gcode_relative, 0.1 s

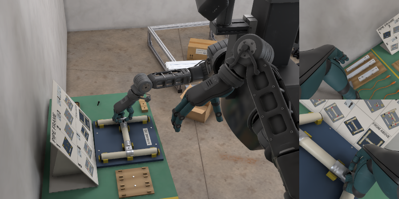R 428 -387 798, -1 -1 -100, 99 16 -2, 4, tips 17 33 106, 19 61 108, 6 44 73, -10 40 65. L 293 245 1296, 0 0 -100, -100 0 0, 96, tips 15 12 123, 21 -106 124, 4 -106 125, -13 -107 122. Base. Camera 544 908 1848, -15 -80 -58, -99 17 2

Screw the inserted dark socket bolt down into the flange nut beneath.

T1 G91 G1 X0.4 Y0.5 Z0.1 A0.0 B0.0 C10.3 S4.2
